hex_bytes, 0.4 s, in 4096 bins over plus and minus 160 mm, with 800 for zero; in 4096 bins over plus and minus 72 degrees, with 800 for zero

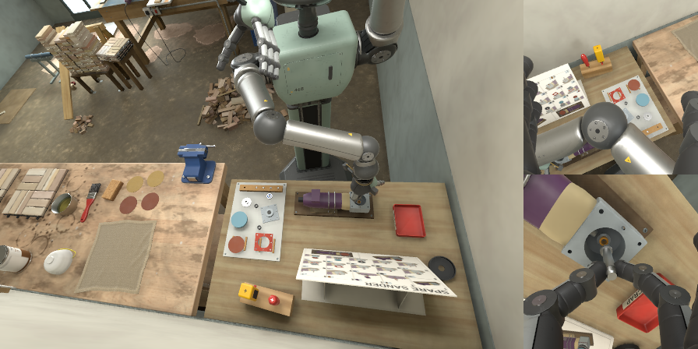R 193 970 425, 8 99 6, 78 -10 61, 3, tips 0 -11 144, 23 78 145, 0 9 146, -23 89 140. L -121 380 507, -35 61 -71, -83 15 53, 126, tips 0 76 145, 23 -74 147, 0 -74 147, -23 -74 147. Base. Camera 1087, -18 85 49, 98 21 0

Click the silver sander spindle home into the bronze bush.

8007E689D7F07FA7FEFFF800800800800800800800800800800800800804805807800800800000800800800800800800800800800800800800800800800
